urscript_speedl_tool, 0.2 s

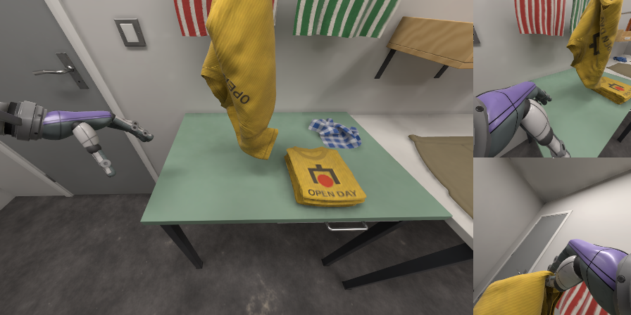R 33 -60 367, -68 64 36, -57 -77 30, 0, tips 15 38 125, 22 52 126, 2 52 126, -12 47 122. L -244 248 266, 54 83 -13, -31 5 -95, 96, tips 15 12 123, 21 -106 124, 4 -106 125, -13 -107 122. Base. Head 0 45. Camera 1232, 0 71 71, 100 0 0

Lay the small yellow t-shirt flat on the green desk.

speedl(in_tool([0.021, -0.011, -0.013, 0.00, 0.37, -0.31]), a=5) # right
rq_move(254) # right
set_thumb([0.000, 0.000, 0.000]) # right
set_index([0.000, 0.000, 0.000]) # right
set_middle([0.000, 0.000, 0.000]) # right
set_ring([0.000, 0.000, 0.000]) # right
speedl(in_tool([0.002, -0.036, 0.021, 0.07, 0.51, -0.11]), a=5) # left
rq_move(0) # left
set_thumb([0.000, 0.000, 0.000]) # left
set_index([0.000, 0.000, 0.000]) # left
set_middle([0.000, 0.000, 0.000]) # left
set_ring([0.000, 0.000, 0.000]) # left
set_base([0.000, 0.000, 0.00])
set_head([0.00, 0.00])
